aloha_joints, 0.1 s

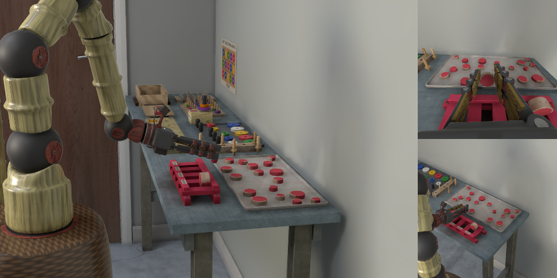R joints -32 -4 44 123 -124 63 -20, 556 83 97, 90 -31 -29, -30 -95 9, 33. Torso joints 82. Base. Camera -275 -1408 600, 47 84 -27, 88 -48 1
[-0.552, -0.078, 0.776, 2.141, -2.159, 1.100, -0.357, 0.25, 0.082, 0.000, 0.000, 0.000]

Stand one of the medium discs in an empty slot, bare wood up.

[-0.593, -0.083, 0.927, 2.200, -2.224, 1.419, -0.249, 0.21, 0.082, 0.000, 0.000, 0.000]
